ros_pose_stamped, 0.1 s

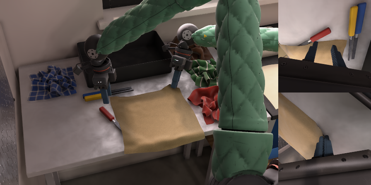R 727 279 23, -42 28 -87, 72 -48 -50, 2. L 621 550 75, -8 -10 -99, 98 -20 -6, 38. Camera -356 519 943, 75 -7 -66, -9 -100 0
right_pose: {position: {x: 0.7269, y: 0.2787, z: 0.0232}, orientation: {x: -0.850, y: -0.458, z: 0.122, w: 0.228}}
right_gripper: {position: 0.0019}
left_pose: {position: {x: 0.6210, y: 0.5500, z: 0.0753}, orientation: {x: 0.772, y: 0.633, z: -0.061, w: 0.012}}
left_gripper: {position: 0.0377}

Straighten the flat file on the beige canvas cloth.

right_pose: {position: {x: 0.7267, y: 0.2786, z: 0.0234}, orientation: {x: -0.851, y: -0.458, z: 0.123, w: 0.228}}
right_gripper: {position: 0.0006}
left_pose: {position: {x: 0.6137, y: 0.5495, z: 0.0714}, orientation: {x: 0.818, y: 0.574, z: -0.047, w: 0.010}}
